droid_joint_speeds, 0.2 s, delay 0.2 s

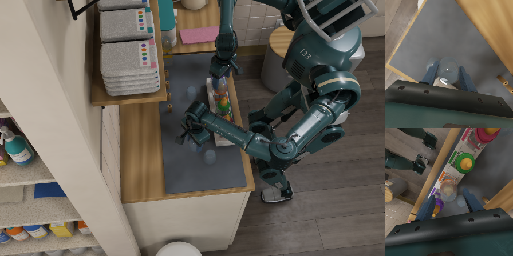R joints 109 10 -95 92 -71 87 -55, 407 29 1061, -1 0 -100, 70 72 0, 66. L joints 94 45 -92 83 92 -91 -111, 534 263 991, 1 0 -100, 52 -86 0, 48. Torso joints 400. Base. Camera 627 984 2290, -6 -52 -85, -100 9 1

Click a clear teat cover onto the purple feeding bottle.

[-0.21, 0.11, -0.19, -0.40, -0.19, -0.08, -0.18, 0.40, 0.26, 0.07, 0.12, 0.53, 0.25, -0.24, 0.49, 0.65, 0.001, 0.000, 0.000, 0.00]
